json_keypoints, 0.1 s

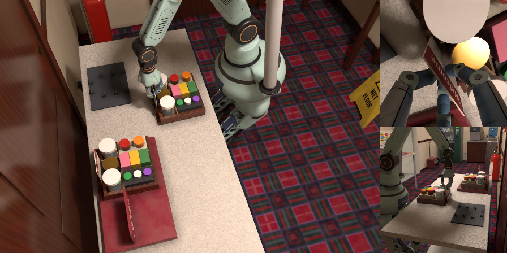R 369 95 93, -3 1 -100, -57 82 3, 0, tips 0 -6 147, 8 5 147, -6 3 146. Base. Camera 432 1053 1260, -13 -54 -83, -97 23 0
{"arm": {"points": [373.1, 94.1, 213.0, 374.7, 86.9, 92.8, 363.2, 103.3, 93.4], "thumb": [0.0, -6.4, 146.5], "index": [8.2, 5.4, 147.1], "middle": [-6.2, 3.2, 146.0]}, "base": [0.0, 0.0, 0.000]}

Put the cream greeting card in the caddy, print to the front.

{"arm": {"points": [373.1, 94.4, 211.3, 376.0, 85.2, 91.0, 361.7, 105.5, 91.7], "thumb": [0.0, -10.4, 146.5], "index": [11.3, 7.4, 147.1], "middle": [-9.2, 5.2, 146.0]}}
